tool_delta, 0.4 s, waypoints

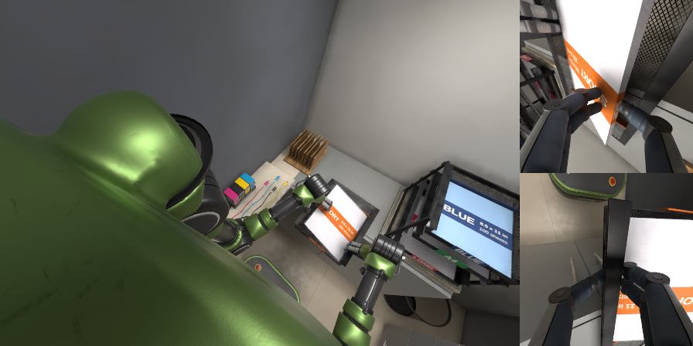R 401 832 132, -25 91 32, -74 -40 54, 0, tips 0 -6 143, 12 11 143, -12 8 145. L 301 770 318, 62 78 -12, -60 56 57, 14, tips 0 18 146, 12 -15 147, -12 -13 146. Base. Camera 857, 0 84 55, 100 0 0

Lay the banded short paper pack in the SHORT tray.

R500501499500500500500t500518491i500480488m500482490 L503522507495500502520t500510498i500490499m500490500 B500500500
